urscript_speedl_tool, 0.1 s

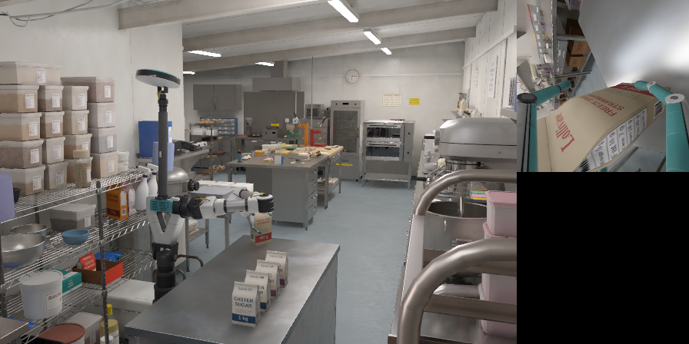R 24 846 3117, 62 59 52, -74 65 14, 140, tips 0 -77 200, 66 39 200, -66 38 200. Base. Camera 1199, 0 16 99, 100 0 0

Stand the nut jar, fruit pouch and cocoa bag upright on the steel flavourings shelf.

speedl(in_tool([0.001, 0.019, 0.019, 0.19, -0.08, -0.20]), a=5)
rq_move(50)
set_thumb([0.000, 0.000, 0.000])
set_index([0.000, 0.000, 0.000])
set_middle([0.000, 0.000, 0.000])
set_base([0.000, 0.000, 0.00])
